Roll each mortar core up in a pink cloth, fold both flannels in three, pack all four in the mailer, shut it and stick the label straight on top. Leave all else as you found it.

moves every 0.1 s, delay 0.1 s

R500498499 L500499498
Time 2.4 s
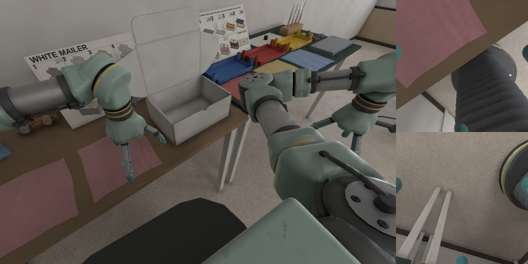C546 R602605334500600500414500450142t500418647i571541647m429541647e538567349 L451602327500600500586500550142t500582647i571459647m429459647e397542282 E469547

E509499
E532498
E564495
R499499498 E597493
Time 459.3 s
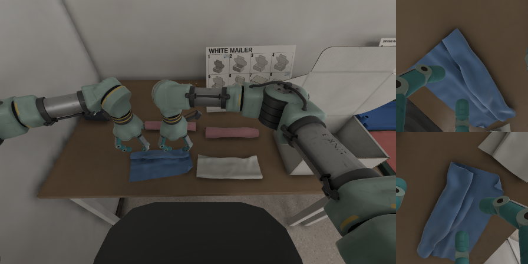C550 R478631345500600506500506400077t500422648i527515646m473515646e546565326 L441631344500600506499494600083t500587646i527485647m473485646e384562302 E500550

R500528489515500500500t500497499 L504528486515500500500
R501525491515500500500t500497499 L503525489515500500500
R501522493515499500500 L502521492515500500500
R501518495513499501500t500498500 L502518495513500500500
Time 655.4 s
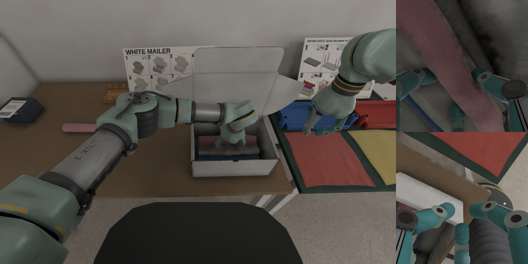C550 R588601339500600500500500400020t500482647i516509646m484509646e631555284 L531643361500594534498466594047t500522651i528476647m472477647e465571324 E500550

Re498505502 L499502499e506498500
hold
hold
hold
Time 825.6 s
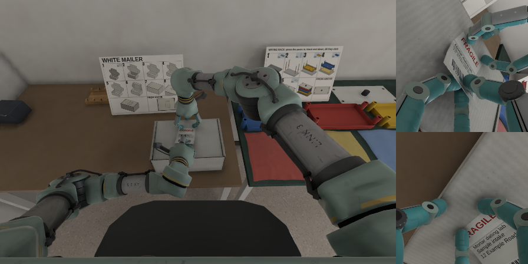C552 R488646376499600507515507401042t500471646i525515647m475515647e534562323 L486644347505550586503413550001t500510646i507496646m493496645e414618288 E500552

Li497502498
Lt500498499i498501499m502501499
Li499501499m501501499
Lt500499500i499501500m500501500
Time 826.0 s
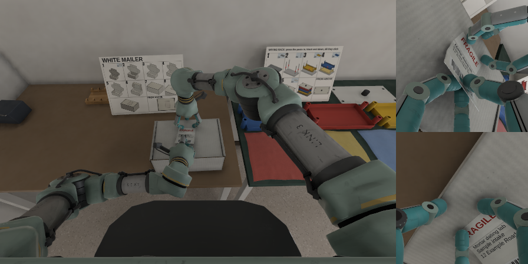C552 R488646376499600507515507401042t500471646i525515647m475515647e534562323 L486643347505550586503413550001t500510646i507496646m493496646e414618288 E500552

hold
Li500501500m499500500
Lt500500499
Rm498502500 Li500500499
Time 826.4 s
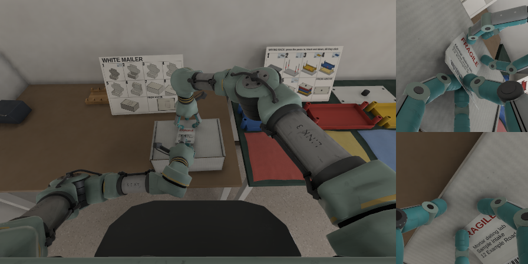C552 R488646376499600507515507401042t500471646i525515647m475515647e534562323 L486643347505550586503413550002t500510647i507496646m493495646e414618288 E500552

hold
R501498498 Lt500498500i499501500m501501500
R501497498 Lt500496499i496502498m503502498
R501496498500500500500m499501501 Li496503498m504503498
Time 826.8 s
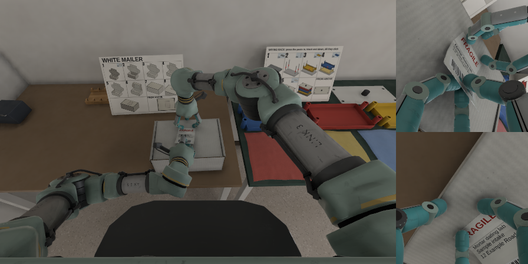C552 R488646376499600507515507401042t500471646i525515647m474515646e534562323 L486644347505550586503413550003t500510646i507496646m492495646e414618288 E500552

R501494498m500500501 Li497502498m503502499
R501493498m501499500 L501499498500499500500t500498499i498502499m502501500
R501493498500501500500m502498499e496496499 L502498498500498500500t500499500m501501500
R501494497500502500500 L504498499500497500500i499501500m500501500
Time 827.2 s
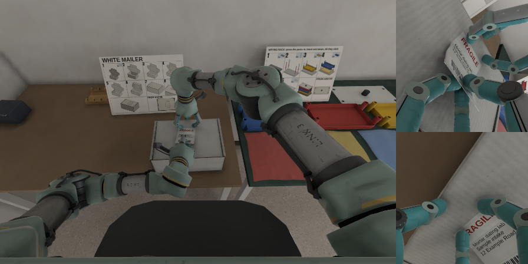C552 R488645376499600507515507401043t500471646i525515647m473516647e534562323 L486643347505550586503413550001t500509646i507496646m493496646e414618288 E500552

R501494496500503500500m501499500 L504498499500496500500t500499500
R501495495500504500500 L505499499500496500500i499500500m499500500
R501495495500504500500 L505499499500496500500
R501496495500505500500 L505499499500496500500t500500499
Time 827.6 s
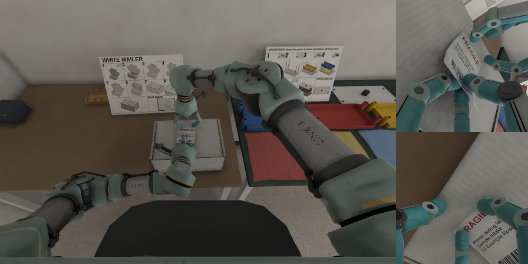C552 R488644375500600507512507401042t500471646i525515647m475515647e534559323 L487643347501550586500414550002t500510647i507496647m492495646e418620287 E500552

R501496494500505500500 L505499499500496500500i500501500
R501497495500504500500
R501497496500503500500 L502498499501497500500
R501498497 L502498499
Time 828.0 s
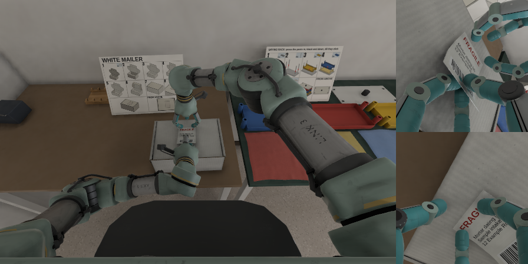C552 R488643374500600507507507400042t500471646i525515647m475515647e535557324 L488644347497550586498414550003t500511646i507496647m492495646e421622286 E500552

hold
hold
hold
L501499499
L501500500
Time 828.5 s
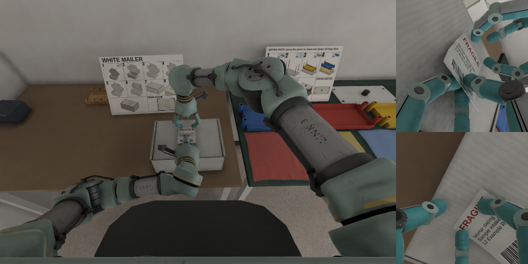C552 R488643374500600507505507400042t500471646i525515647m475515647e535557324 L488643347496550587497413550003t500511646i507496647m492495646e422623286 E500552

L502501500500499500500
L502501501
L503501501
L502501502500499500500
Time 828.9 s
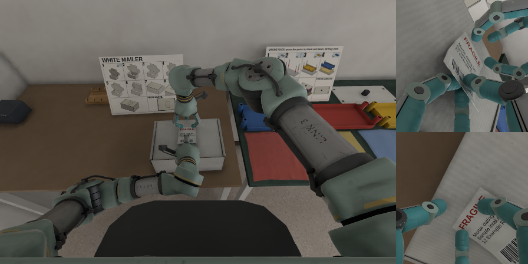C552 R488643374500600507505507400042t500471646i525515647m475515647e535557324 L489644347495550587497413550003t500511646i507496647m492495646e423623286 E500552

L503501501
L502500501500499500500
hold
hold
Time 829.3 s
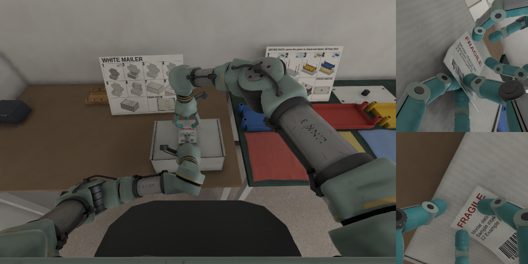C552 R488643374500600507505507400042t500471646i525515647m475515647e535557324 L489645348494550586496413550003t500511646i507496647m492495646e424623286 E500552

hold
R501499496 Lt500499500
R501500494
R502501492
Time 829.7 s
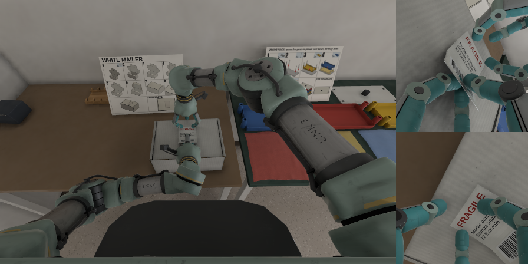C552 R487643373500600507505507400042t500471646i525515647m475515647e535557324 L489645348494550586496413550003t500511646i507496647m492495646e424623286 E500552

R502502490 Li501500500
R502503489
R502503490
R501503493
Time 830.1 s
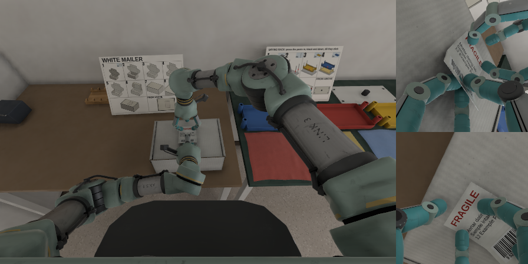C552 R488644371500600507505507400042t500471646i525515647m475515647e537556324 L489645348494550586496413550003t500510647i507496647m492495646e424623286 E500552

R501503495
R501503497
R501503497
R501502498
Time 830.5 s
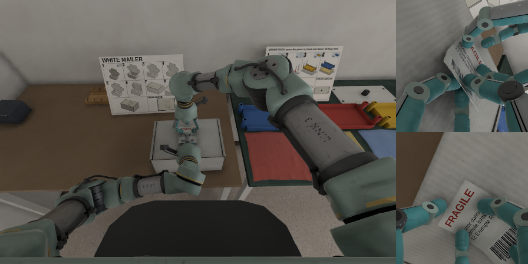C552 R488646369500600507505507400042t500471646i525515647m475515647e537557324 L489645348494550586496413550003t500510646i507496647m492495646e424623286 E500552

R501501498
hold
hold
hold
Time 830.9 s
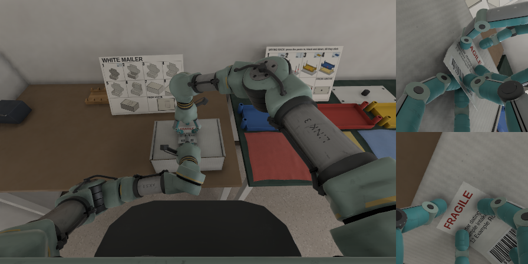C552 R488646369500600507505507400042t500471646i525515647m475515647e537557324 L489645348494550586496413550003t500510646i508496647m492495646e424623286 E500552

L501499499
Ri501500499
hold
hold
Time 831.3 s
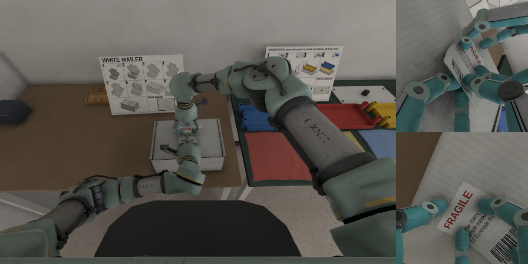C552 R488646369500600507505507400042t500471646i525515647m475514647e537557324 L489645348494550586496413550003t500510646i508496647m492495646e424623287 E500552

hold
hold
hold
Lt500502500i501499500m499499500
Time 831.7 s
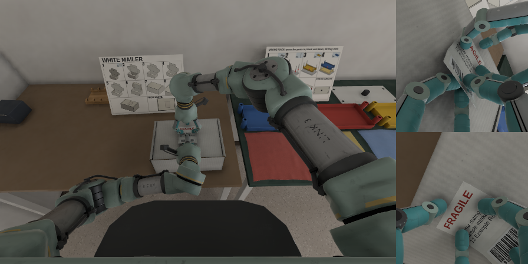C552 R488647369500600507505507400042t500471646i526515646m475514646e537557324 L490645348494550586496413550003t500510646i508496647m492495646e425623286 E500552

Lt500503500i503498500m497498500
Lt500505500i504498500m496498500
Li505497500m496498500
Rm499500500
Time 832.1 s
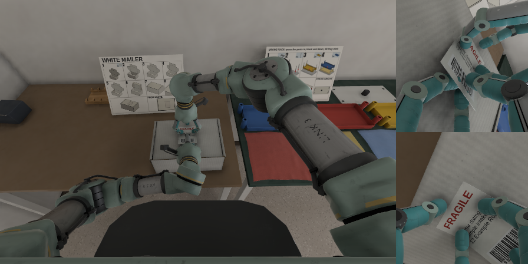C552 R488647369500600507505507400042t500471646i526515646m475514646e537557324 L490645348494550586496413550009t500514646i509494646m489493646e425623286 E500552

Li505498501
Ri500500501 L500499498i504499501
L500499497
Ri499500501m500501501 L500498496
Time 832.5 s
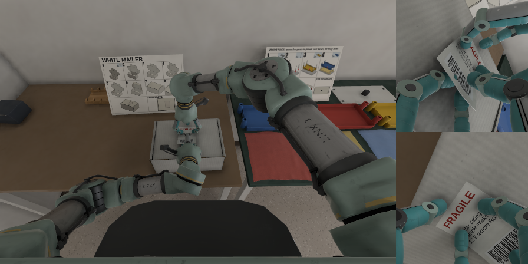C552 R488647369500600507505507400042t500471646i526515646m475514646e537557324 L490645348494550586496413550015t500516646i513492646m487492646e425623286 E500552

L501498494
L501498493
L501498493
L501498493i499501500
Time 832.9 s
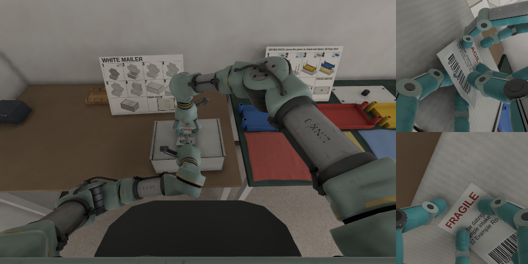C552 R488646369500600507505507400042t500471646i525515647m475515647e537557324 L489645347494550586496413550016t500516646i515492647m487492646e424624285 E500552

Li499500499
L501498497m499500500
hold
Ri501500499
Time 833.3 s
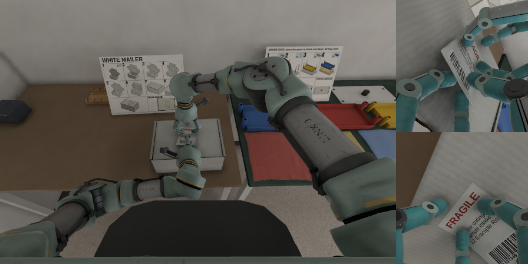C552 R488646369500600507505507400042t500471646i525515647m475515647e537557324 L490645345494550586496413550015t500516646i514492646m487492646e425625285 E500552

hold
Ri501500500
Rm499499500
L500499499
L499499499500501500500
L498499500500503501500
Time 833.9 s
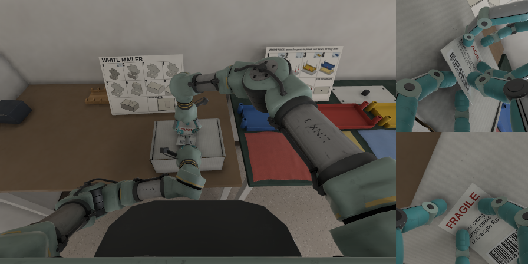C552 R488647369500600507505507400042t500471646i526515647m475515647e537557324 L490645345494550586496413550016t500516646i514492646m487492646e425625285 E500552

L497499500500505501500
Rm499499500 L496499501500506500500
L495499501500507500500
L496499501500506500500
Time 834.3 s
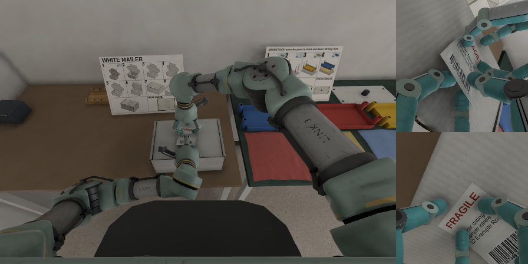C552 R488647369500600507505507400042t500471646i525515647m475515646e537557324 L489645346498550587499413550016t500516646i514492646m487492646e421623286 E500552

L497499500500505500500
Ri499500500 L499499500500504500500e490490508
hold
hold
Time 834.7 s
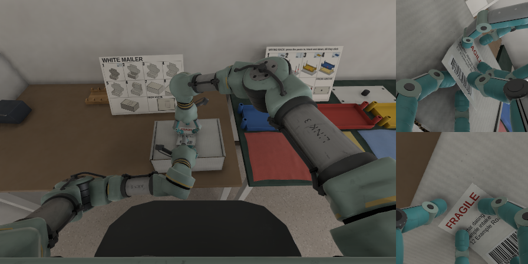C552 R488647369500600507505507400042t500471646i525515647m475515646e537557324 L487645346504550587502413550016t500516646i514492646m487492646e416619288 E500552

Rm499499501
hold
hold
Lt500495500i496502500m503502500
hold
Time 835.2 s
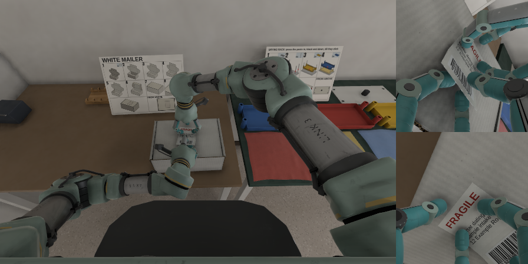C552 R488646369500600507505507400041t500471646i525515647m475514647e537557324 L487645346505550586503413550015t500515646i514492646m487492646e415618289 E500552

Lm503502500
hold
Ri501500500m498500500 Lt500496498i495503497m505503497
Lt500499500i499501500m501500500
